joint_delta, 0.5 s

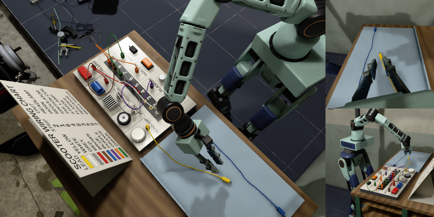R joints 27 62 45 93 4 52 57, 482 213 93, -29 65 -70, 85 51 12, 24. Torso joints 402. Base. Camera 729 269 945, -21 -35 -91, -87 50 1

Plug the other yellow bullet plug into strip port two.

R462568479452519515541500
